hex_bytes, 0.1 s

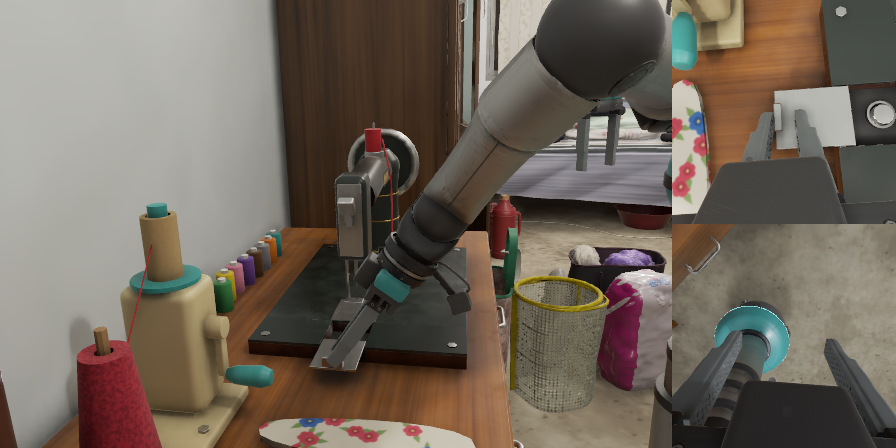R 496 195 1080, 0 100 0, 84 0 54, 80. L -11 352 658, -57 82 10, 20 2 98, 20. Camera 396, -1 27 96, 100 4 0

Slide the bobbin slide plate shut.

800800800800800800000800855800800800800BFF
